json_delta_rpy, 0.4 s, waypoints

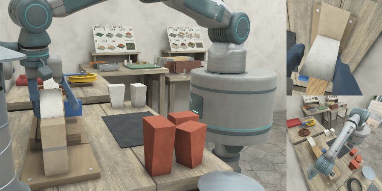R 707 303 146, 3 -20 -98, 99 16 0, 78. Base. Camera 558 984 346, -17 -96 -23, -98 18 0

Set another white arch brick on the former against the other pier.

{"arm": {"position": {"x": 3.6, "y": 1.9, "z": 13.4}, "rotation": {"roll": -0.1, "pitch": 0.0, "yaw": 0.0}}}
